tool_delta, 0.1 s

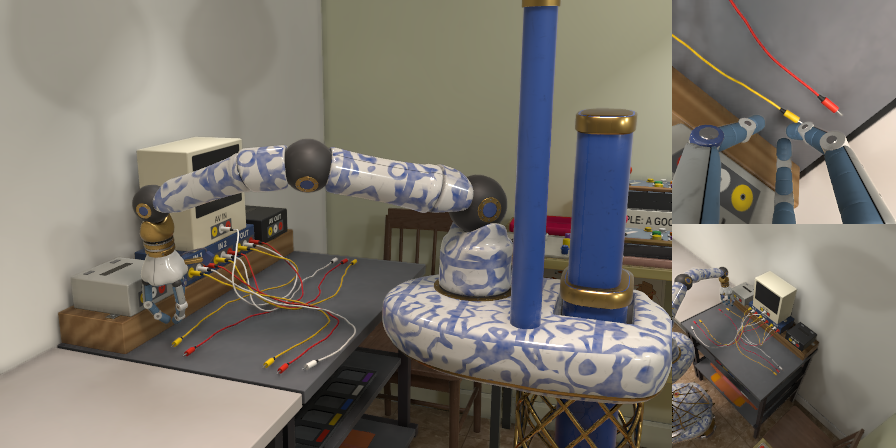R -351 542 1383, 4 98 17, -24 18 -96, 22, tips 0 -34 147, 10 6 147, -10 6 147. Base. Camera 608, 0 25 97, 100 2 0

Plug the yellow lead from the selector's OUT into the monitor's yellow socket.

R500498504500500499499t500500500i500500500m500500500 B500500500
